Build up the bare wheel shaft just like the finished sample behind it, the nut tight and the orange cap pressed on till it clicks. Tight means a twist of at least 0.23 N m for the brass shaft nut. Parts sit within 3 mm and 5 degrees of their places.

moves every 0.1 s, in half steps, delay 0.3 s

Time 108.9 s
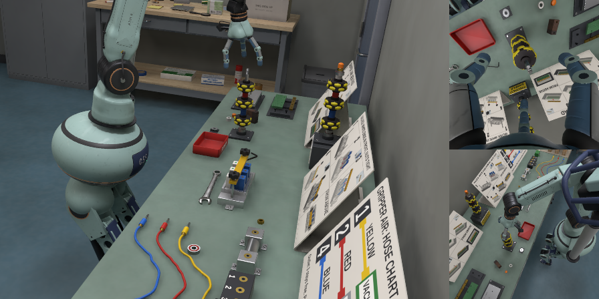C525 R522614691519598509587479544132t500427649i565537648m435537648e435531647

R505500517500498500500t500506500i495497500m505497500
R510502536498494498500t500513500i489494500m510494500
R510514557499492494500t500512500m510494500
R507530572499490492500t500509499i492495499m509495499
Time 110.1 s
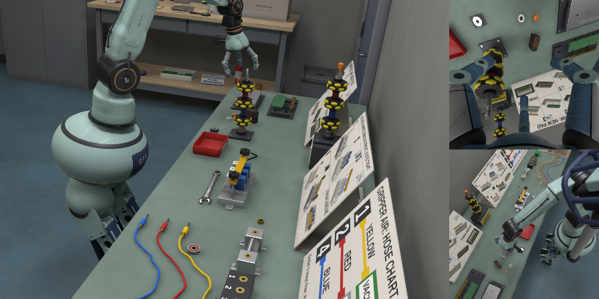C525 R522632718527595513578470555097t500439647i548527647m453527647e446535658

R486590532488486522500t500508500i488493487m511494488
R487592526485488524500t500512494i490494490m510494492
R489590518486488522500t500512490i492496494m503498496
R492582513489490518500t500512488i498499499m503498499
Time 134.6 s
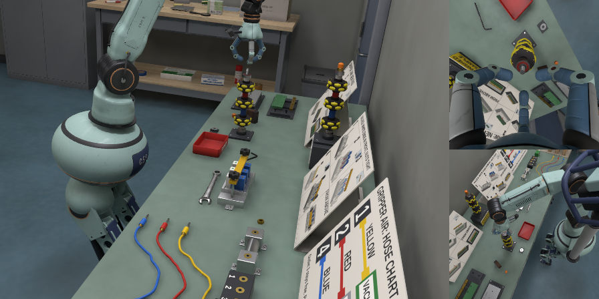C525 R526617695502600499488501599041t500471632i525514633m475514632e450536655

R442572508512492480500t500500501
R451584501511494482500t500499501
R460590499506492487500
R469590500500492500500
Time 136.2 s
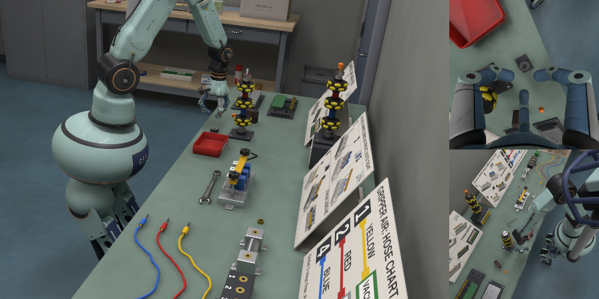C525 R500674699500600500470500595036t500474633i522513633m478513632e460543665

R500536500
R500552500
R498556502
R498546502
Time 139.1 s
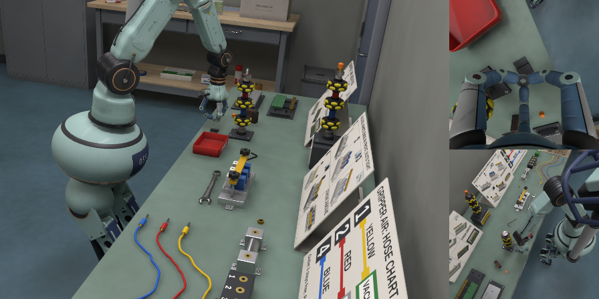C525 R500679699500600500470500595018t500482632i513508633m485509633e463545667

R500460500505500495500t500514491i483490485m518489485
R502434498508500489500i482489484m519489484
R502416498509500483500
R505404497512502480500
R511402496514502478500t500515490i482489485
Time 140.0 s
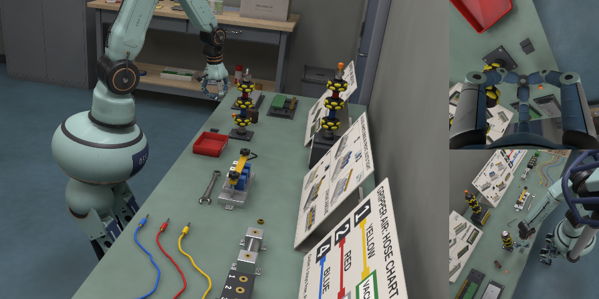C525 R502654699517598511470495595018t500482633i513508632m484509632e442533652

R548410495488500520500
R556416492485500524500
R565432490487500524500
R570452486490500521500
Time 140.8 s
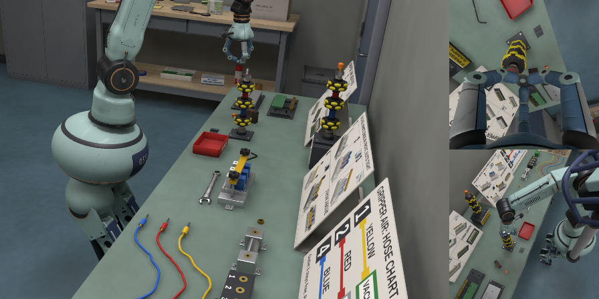C525 R521616695503600503471498596017t500482633i513507632m484508632e445534652

R500500500500500500500t500511492i488492491m515492489
hold
R500502500
R500512502498500500500
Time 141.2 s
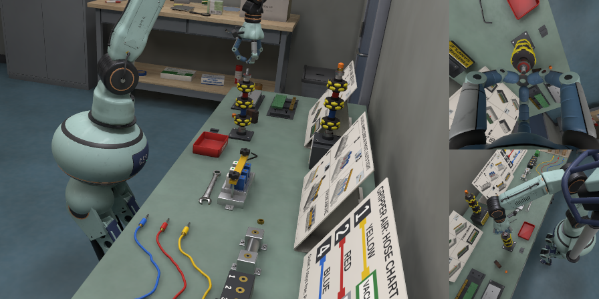C525 R527617693500600501471499596018t500482633i513507632m485508632e451537654

R498520502496500499500
R498522502496500499500
R498518500
R500514500
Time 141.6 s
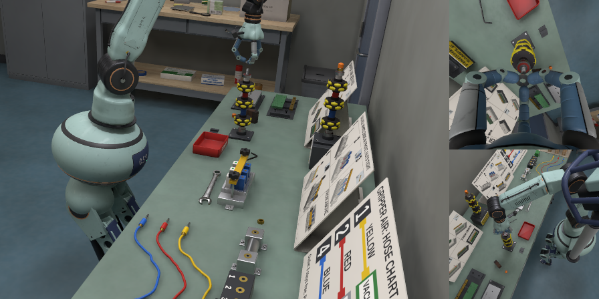C525 R527618693500600500471500596018t500482633i513507633m485509632e451537655

R502512500
R502510502
R502510502
hold
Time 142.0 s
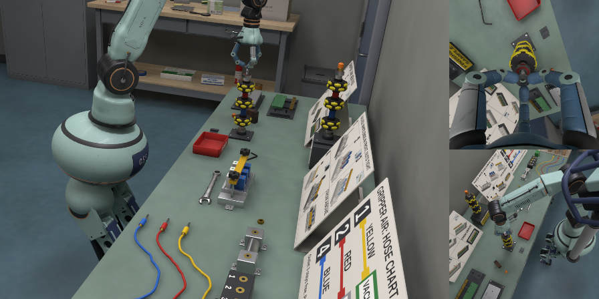C525 R526622693500600499471501596018t500482633i513507633m485509632e452537655

hold
hold
R500508500
R500516498
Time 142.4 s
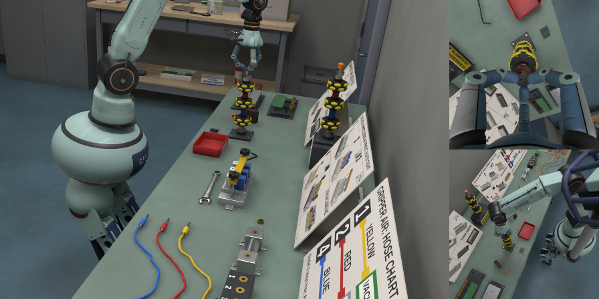C525 R527624694500600499471501596018t500482633i513507633m485509632e453537656

R500520498
R500516500
R498508500
R498502500
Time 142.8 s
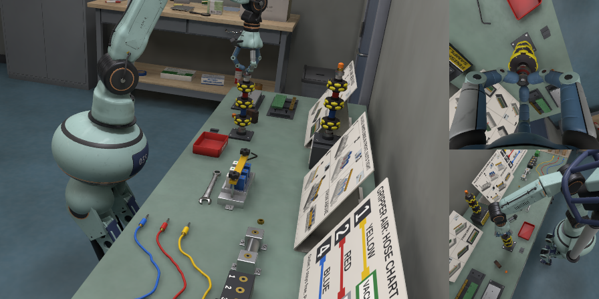C525 R527625694500600499471501596018t500482633i513507633m485509632e453538656

R500500500m514491490
hold
Rt500509494i491494494m511493493
R500498500t500503498i497498498m504498498
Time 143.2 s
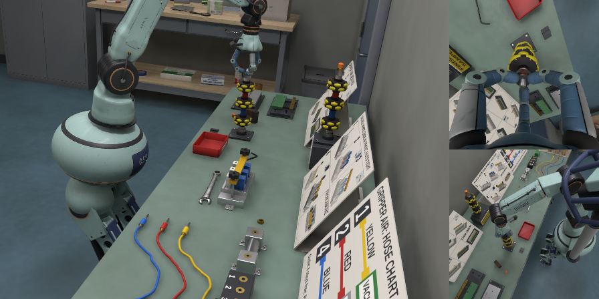C525 R526628693500600499471501596018t500482633i513507633m485509632e453538656

R500494500t500499500i501500500m499501500
R500476502t500496500i503502500m497502500
R500460502t500494500i505503500m495503500
R500454500t500492500i509506500m493504500
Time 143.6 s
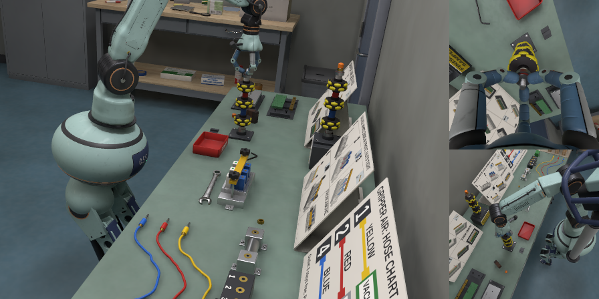C525 R526627693500600499471501596018t500482633i513507633m485509633e453538656

R500460500
R500476500
R500492500t500500499i502501500
hold
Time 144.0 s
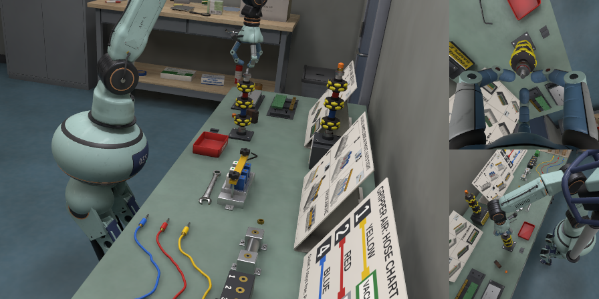C525 R526619694500600499471501596032t500474633i520511633m479512633e452537655

hold
R506500481501500496500t500504500i497498500m503498500
R512500457503500492500t500505498i495497497m505497497
R515504430506500487500t500503500i497498500m503498500
R518508412506500479500t500504498i493496496m506496496
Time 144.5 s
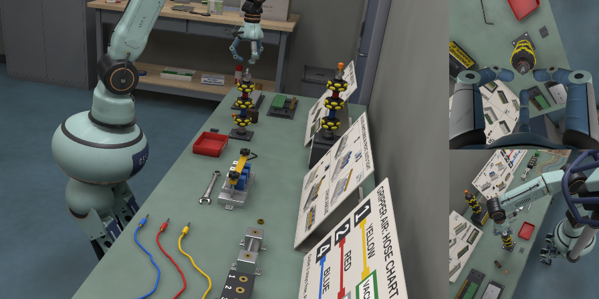C525 R526617694500600499471501596037t500473632i523513633m477513633e451537655

R518510402505500472500t500500501i500500501m500500501
R517510397503500470500t500502499i495497498m505497498
R515514395501500474500t500498501i503502502m497502502
R516516393498502477500t500499501
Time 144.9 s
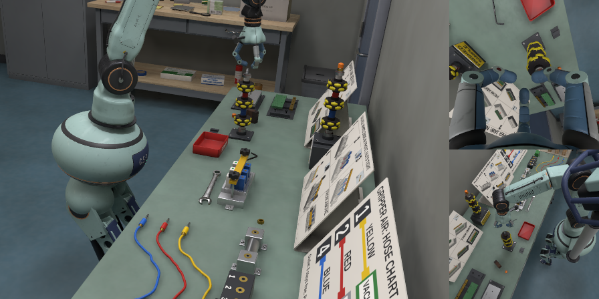C525 R530618680510599503471500596026t500478631i518510631m482511631e445534649

R517518395492502486500m497502502
R515520395491502494500
R515522397490502498500
R513524397490502498500
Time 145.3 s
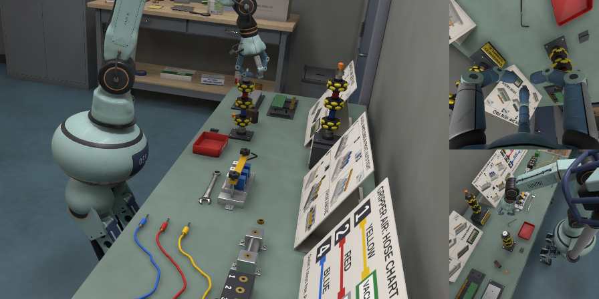C525 R534621657529596505472504596026t500478632i518510632m482511632e435531644

R511526396490502500500
R511528396490502500500
R511530396492500501500
R509530396492502501500
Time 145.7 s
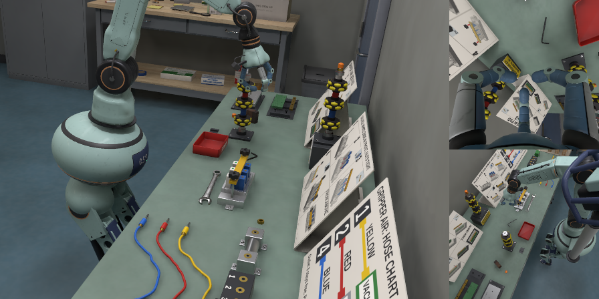C525 R538625634532595499473510596029t500478632i519511632m481511633e438532642

R506532399490502500500
R506534399490502500500
R504536399492502501500
R504540401494502501500
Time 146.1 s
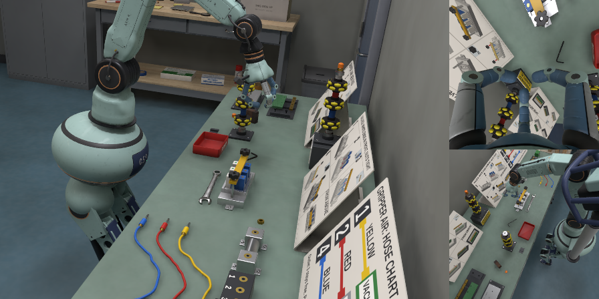C525 R540632611532595493474515595029t500478632i519511632m481511633e445534638

R502542401492502501500
R502544403491502502500
R499546404493500503500
R499550404495500505500
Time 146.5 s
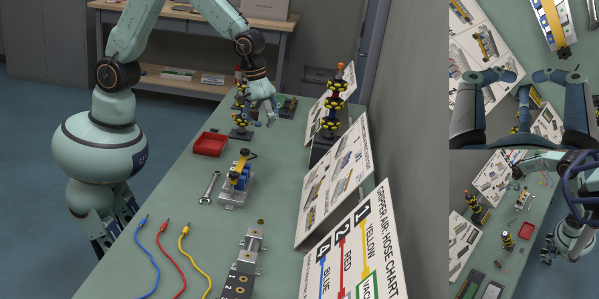C525 R541639589531594488475520595029t500478632i519511632m481511633e453538630

R499552406500502512500
R499554408507502520500
R498560410512500525500
R497566414514500525500
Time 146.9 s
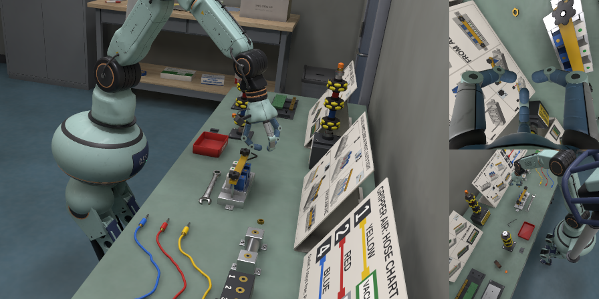C525 R540650567528595484474523594029t500478632i519511632m481511633e461545619

R497570426514500523500
R497572440513500519500
R495562460510500514500
R497544483505500507500
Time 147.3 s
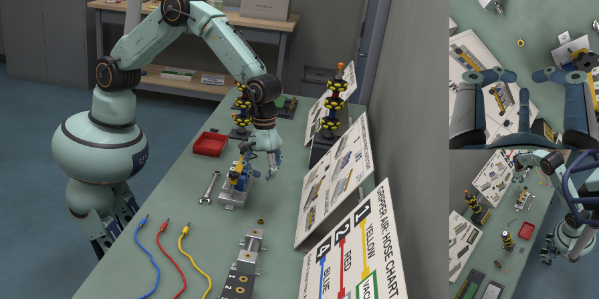C525 R539663547511599492472511595029t500478632i519511632m481511633e473562603

R499524494
hold
hold
hold
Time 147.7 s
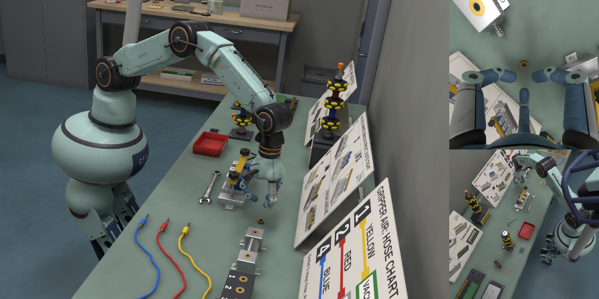C525 R538676539500600500471500596029t500478632i519511632m481511633e479579593

R500504500500506500500
R500508500500514500500
R502514500500522500500
R502518500500528500500
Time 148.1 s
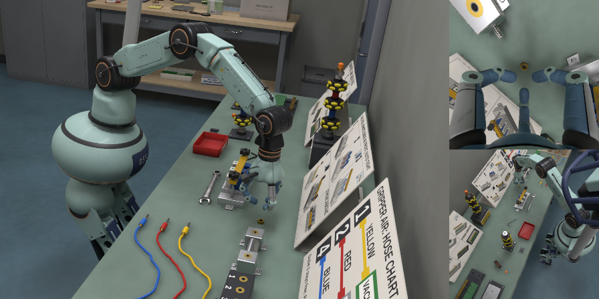C525 R538677538500600500471500596029t500478632i519511632m481511633e480579592

R500522500500532502500
R500522500500532502500
R500524500500534500500
R500524500500534500500
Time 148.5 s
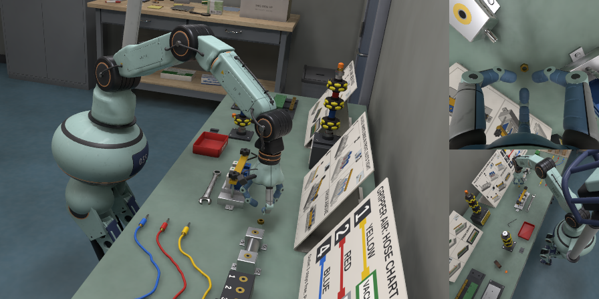C525 R539680538500600500487500599029t500478632i519511632m481511633e480581592

R500528500500528500500
R500532500500520500500
R500530500500510500500
R500524500
